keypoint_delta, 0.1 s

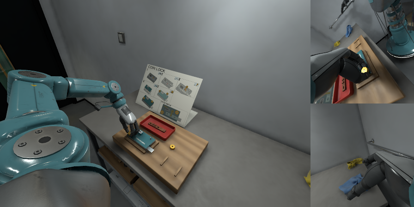R 443 343 -105, -16 53 83, 97 -6 22, 96, tips 15 -12 123, 21 106 124, 4 106 125. L -125 484 474, 0 100 0, -82 0 57, 17, tips 16 -32 123, 23 -64 125, 6 -65 124. Base. Head 55 34. Camera 569, 0 55 83, 100 0 0

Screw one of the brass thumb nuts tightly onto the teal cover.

R500500500 L501500500519500497482500502t500489497i499506499m500506498 E499500
